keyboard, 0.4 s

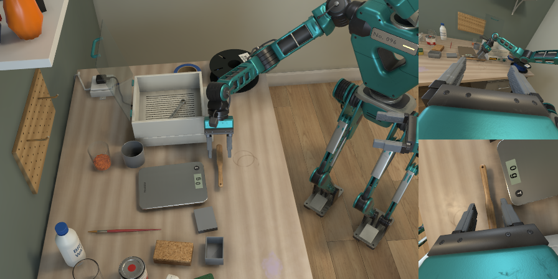R -5 1195 1040, 1 87 -50, -100 0 -1, 54. L 452 990 939, -95 7 30, 29 -8 95, 94. Camera 2006, -2 73 68, 100 3 0

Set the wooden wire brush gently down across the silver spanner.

R> f2
